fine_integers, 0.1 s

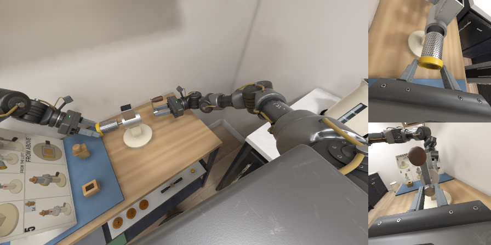R 601 -125 133, 4 100 0, 100 -4 0, 25. L 612 139 136, -21 -70 -68, -97 3 26, 58. Base. Camera 119 -34 631, 57 -28 -77, -45 -90 0
60141,-12488,13339,-12378,-11900,-12380,2511,61202,13913,13590,17336,-16109,4585,5785,0,0,0

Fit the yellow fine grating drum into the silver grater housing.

60240,-11419,13317,-12440,-11856,-12442,31,61047,11316,13567,17323,-16088,4601,4789,22,0,0
